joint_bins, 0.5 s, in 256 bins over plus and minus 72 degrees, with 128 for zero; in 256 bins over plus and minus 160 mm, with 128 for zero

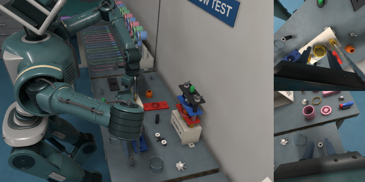R joints 102 49 -126 131 -107 101 -7, 319 -314 76, 0 -60 -80, -100 0 0, 36. L joints 110 11 -116 101 -73 66 32, 398 1 113, 0 1 -100, 77 64 0, 55. Torso joints 326. Base. Camera 159 -887 790, 23 78 -58, 96 -27 3

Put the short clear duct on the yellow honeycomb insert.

128 128 128 128 128 128 128 83 128 128 128 128 128 128 128 153 128 128 128 128
